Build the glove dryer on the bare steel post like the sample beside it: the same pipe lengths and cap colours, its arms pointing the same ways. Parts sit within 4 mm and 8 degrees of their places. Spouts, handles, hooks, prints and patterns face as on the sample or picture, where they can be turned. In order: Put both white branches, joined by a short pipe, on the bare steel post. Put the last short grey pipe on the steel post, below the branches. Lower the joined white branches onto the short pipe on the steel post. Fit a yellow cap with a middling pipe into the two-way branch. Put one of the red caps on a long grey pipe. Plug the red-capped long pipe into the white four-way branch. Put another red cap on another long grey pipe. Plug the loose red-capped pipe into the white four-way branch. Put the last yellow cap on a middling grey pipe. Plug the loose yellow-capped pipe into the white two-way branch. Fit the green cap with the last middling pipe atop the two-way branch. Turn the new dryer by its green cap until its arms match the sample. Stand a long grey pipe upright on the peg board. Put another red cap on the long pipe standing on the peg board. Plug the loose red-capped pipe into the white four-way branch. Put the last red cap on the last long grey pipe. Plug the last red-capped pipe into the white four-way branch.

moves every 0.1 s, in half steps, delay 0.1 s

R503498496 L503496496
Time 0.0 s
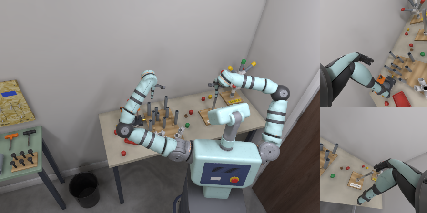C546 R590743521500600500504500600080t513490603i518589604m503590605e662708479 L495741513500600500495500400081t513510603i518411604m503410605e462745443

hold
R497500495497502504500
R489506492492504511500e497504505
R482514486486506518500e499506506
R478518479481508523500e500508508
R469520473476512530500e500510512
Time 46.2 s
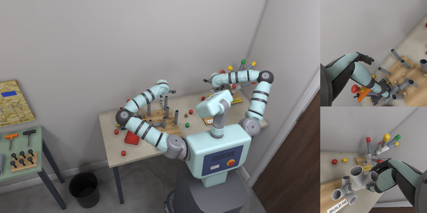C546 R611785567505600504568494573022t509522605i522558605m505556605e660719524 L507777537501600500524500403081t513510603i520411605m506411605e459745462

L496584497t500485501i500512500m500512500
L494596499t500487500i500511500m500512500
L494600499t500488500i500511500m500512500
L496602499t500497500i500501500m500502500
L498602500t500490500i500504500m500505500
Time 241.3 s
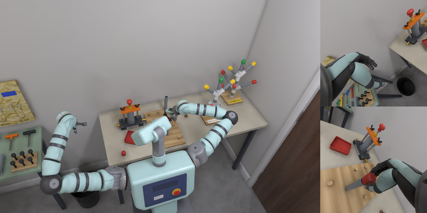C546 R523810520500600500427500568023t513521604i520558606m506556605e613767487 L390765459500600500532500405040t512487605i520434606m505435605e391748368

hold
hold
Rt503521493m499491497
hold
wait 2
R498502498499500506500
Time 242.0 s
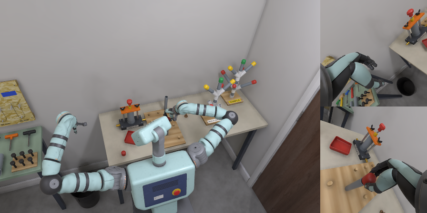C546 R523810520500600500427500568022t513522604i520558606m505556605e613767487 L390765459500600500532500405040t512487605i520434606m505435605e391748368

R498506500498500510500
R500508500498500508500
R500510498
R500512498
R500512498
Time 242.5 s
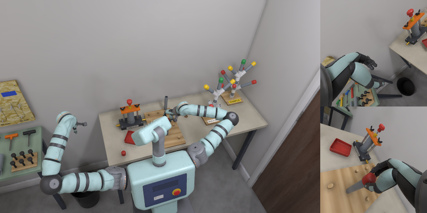C546 R522813520495600499427497568022t513522604i520558606m505556605e614769486 L390765459500600500532500405040t512487605i520434606m505435605e391748368

R502506498
R502502498
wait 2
Rt502524492i498485496m500490497
R502504498t504534485i497480493m500485494
R502510498t504535483i497479492m500484493
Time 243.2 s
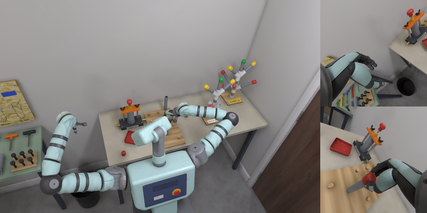C546 R522814520495600499427497568022t513522604i520558606m505556605e614769486 L390765459500600500532500405040t512487605i520434606m505435605e391748368

R502512498t504536483i497478492m499483493
R500514500m499483493
R500512498
hold
hold
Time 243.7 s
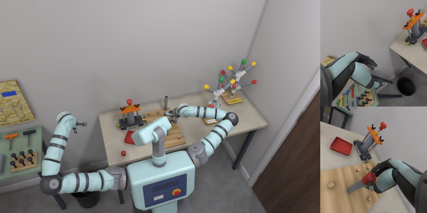C546 R522816519495600499427497568021t513523604i520558606m504555605e614770486 L390765459500600500532500405040t512487605i520434606m505435605e391748368

hold
R502508500
R502514500t504534484i497479492
R502518498m500485494
R502518498
R502518498
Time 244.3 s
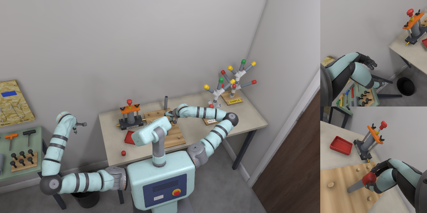C546 R522817520494600499427497568021t512523604i520558606m504555605e614771486 L390765459500600500532500405040t512487605i520434606m505435605e391748369

R500518498
R500518498
R502518498
Rt506533485i497479493m501485493
hold
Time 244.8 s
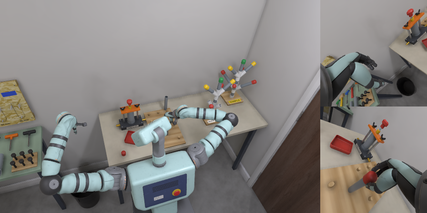C546 R522819520494600499427496568019t511524604i521558605m503553605e614772487 L390765459500600500532500405040t512487605i520434606m505435605e390748369

hold
R501502496t505529488i496481494m501489495
R500496498t503522492i497486496m501492496
R502496498t501508498i499495499m500497499
Rt500499500i501500500m499500500
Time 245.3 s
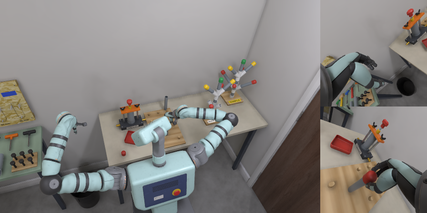C546 R522819520495600499427497568019t511524604i521559606m504552605e614771487 L390765459500600500532500405040t512487605i520434606m505435605e391748369

Rt500499500i500501500m500501500
Rt500499500i500502500m500502500
Rt500499500i500502500m500503500
Rt501494500i500505500m500507500
Rt501491500i499507499m501511500
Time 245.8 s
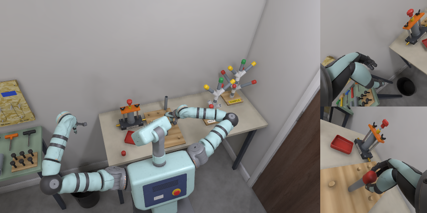C546 R522819520495600499427497568024t511521604i522562606m503555605e614771487 L390765459500600500532500405040t512487605i520434606m505435605e391748368

Ri498505499
Rt501496500i498501499m502506500
Ri499499500
hold
hold
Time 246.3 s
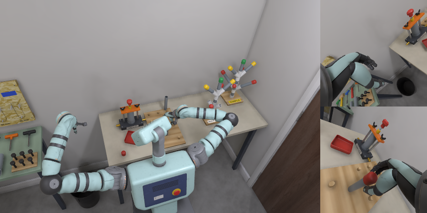C546 R522819520495600499427497568040t512513604i520566605m505566605e614771487 L390765459500600500532500405040t512487605i520434606m505435605e391748368

hold
R498496498501500496500
R497492495504500493500
R497490495504500493500
R499492496501500494500t500503500i500497500m500498500
R500492498i500499500m500499500
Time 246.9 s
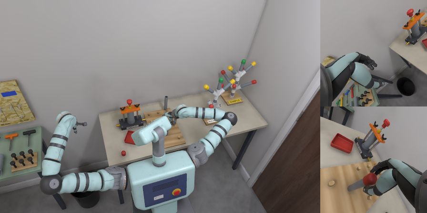C546 R522818519499600500427499568040t512513604i520566605m505566605e613771488 L390765459500600500532500405040t512487605i520434606m505435605e391748368

R500492498t501509499i500496499m500496499
Rt500501500i500499500m500500501
Rt501507500i500496500m500496500
Rt500499501i500499501m500499501
Rt500505501i500494501m500493500
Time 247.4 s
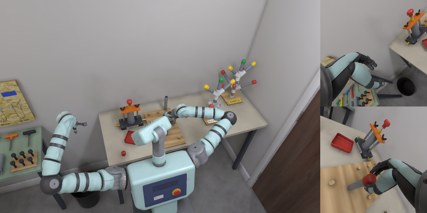C546 R522817519500600500427500568032t513518604i520563605m505564605e612770489 L390765459500600500532500405040t512487605i520434606m505435605e391748368

Rt500503500i500490500m500490500
Rt500504500i500494500m500495500
Rt500505499i500498499m500499499
Rt501514496i499496498m500498498
Rt502522494i499492498m500494497
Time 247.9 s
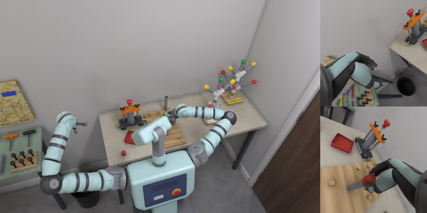C546 R522817519500600500427500568026t513519605i520557606m505557606e612770489 L390765459500600500532500405040t512487605i520434606m505435605e391748368

Rt502522493i498490497m500491497
Ri498488497m500490497
hold
Rt501516495i499489497m499492497
Rt501513497i499491498m499493498
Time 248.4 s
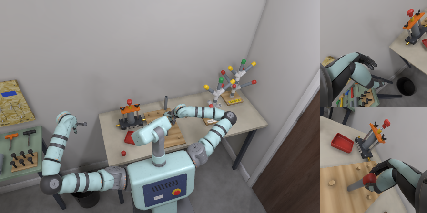C546 R522817519500600500427500568023t513522604i520559606m506558605e612770488 L390765459500600500532500405040t512487605i520434606m505435605e391748368

hold
Rt501514496
R502496498
R502482498
R502466498
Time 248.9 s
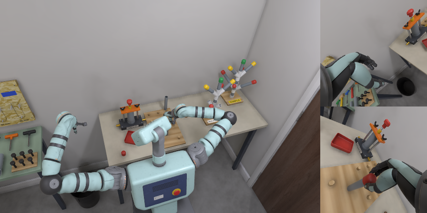C546 R522817519500600500427500568024t513521604i520558606m505558605e612770488 L390765459500600500532500405040t512487605i520434606m505435605e391748368

R503456507498504498500
R506454520497510493500
R514454542496518489500
R522456562495524485500t501516496
R526460573494526480500t502518495i499490497m500493497
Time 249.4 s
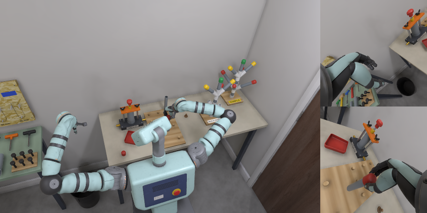C546 R524807524505600498432505573024t513521604i520558606m505558605e610767490 L390765459500600500532500405040t512487605i520434606m505435605e391748368

R528462577496528479500t502520494i499489497m500492497
R528462577498528479500i498488497m500491497
R529462579498528477500t502521493
R533464578499528475500i498489497
R536468576501530476500
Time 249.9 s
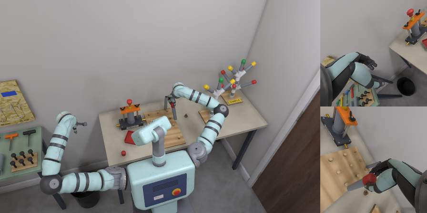C546 R532797545522597489455520587023t513522604i520558606m505557605e598762497 L390765459500600500532500405040t512487605i520434606m505435605e391748368

R542470574503528476500
R551474571503526476500
R561478565505526474500
R566482560505526473500
R571486555505526473500
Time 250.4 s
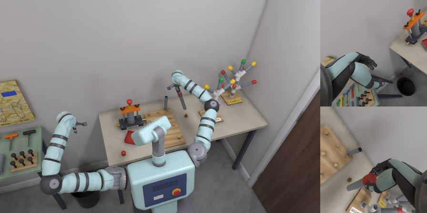C546 R544789565539590481485527595023t513522604i520558606m505558605e585759502 L390765459500600500532500405040t512487605i520434606m505435605e391748368

R575490552507524473500
R578492548508522471500
R579494546508522471500
R575496543509522473500
R568500538509518475500
